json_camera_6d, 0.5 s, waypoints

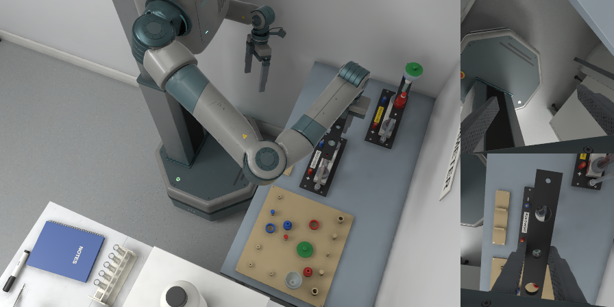R 342 -87 1433, 6 44 89, 91 35 -23, 35. L 96 -293 1787, -8 74 67, 36 65 -67, 128. Base. Camera 2309, -6 -45 -89
{"right": {"position": [0.342, -0.087, 1.433], "rotation": [0.412, -0.828, 0.381, 0.909, 0.346, -0.232], "gripper": 0.035}, "left": {"position": [0.096, -0.293, 1.787], "rotation": [0.931, -0.187, 0.313, 0.357, 0.646, -0.675], "gripper": 0.128}, "base": [0.000, 0.000, 0.000]}

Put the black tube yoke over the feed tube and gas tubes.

{"right": {"position": [0.342, -0.080, 1.446], "rotation": [0.412, -0.827, 0.381, 0.909, 0.346, -0.232], "gripper": 0.025}, "left": {"position": [0.096, -0.293, 1.787], "rotation": [0.931, -0.187, 0.313, 0.357, 0.646, -0.675], "gripper": 0.128}, "base": [0.000, 0.000, 0.000]}
